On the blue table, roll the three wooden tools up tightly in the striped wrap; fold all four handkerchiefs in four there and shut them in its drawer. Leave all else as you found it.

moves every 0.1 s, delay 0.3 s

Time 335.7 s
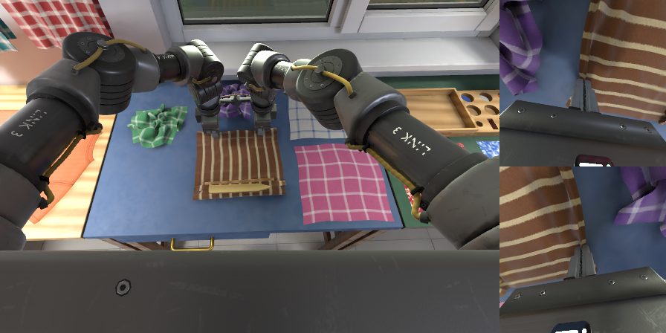C561 R513674372499600501495499600002e539576322 L474674370500600501504501400002e442573328 E500562

R501474496499499502500 L500473496499498498506
R501460494500499503500 L500459494500498497500
R501457489499499504500 L501457489500499496500
R501455486500499504500 L501457485500500495500
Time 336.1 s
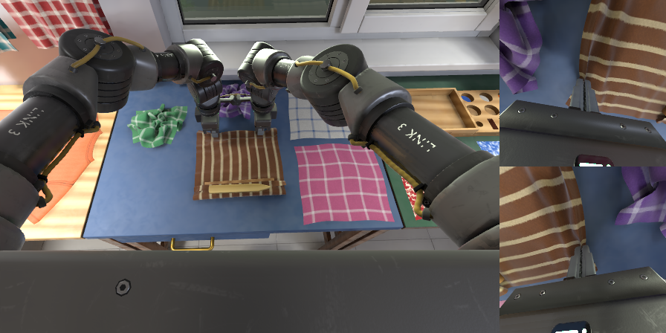C561 R513672371499600501495499600002e540575323 L475672369501600500505500400002e442572328 E500562

R501457483499500505500 L501459482500500495500
R501460479499500505500 L501461479500500496500
R502462476499500504500 L502462476500500496500e473475498
R502465472499500504500 L502465472499500496500
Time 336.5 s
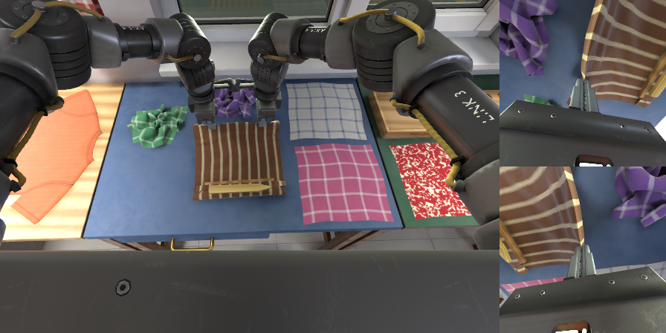C561 R513655368494600501493499600002e556561330 L475655365506600501506501400002e429560330 E500562

R502468468499500504500 L502467469499500496500
R502470466499500504500e530482499 L501470465499500496500
R502474463499500504500e528484498 L502473463500500495500
R502478461498500504500e527489498 L502478460500500495500
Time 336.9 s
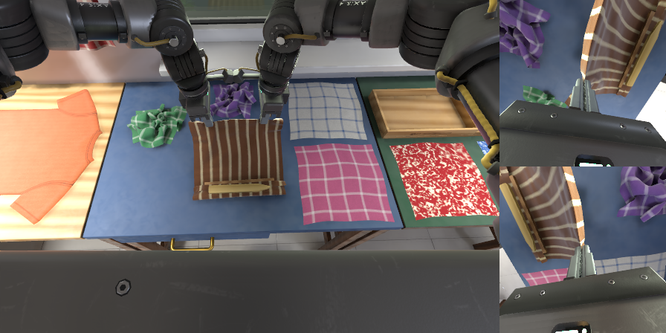C561 R513640358488599501494499600002e571552331 L475640355512599501506501400002e418551329 E500562

R503483458498500505500e525493496 L502482459499500496500
R503488457499500504500e523498497 L503487457499500496500
R503491456499500504500e520501497 L503491457499500496500
R503497455499500504500e516505497 L502497454500500495500
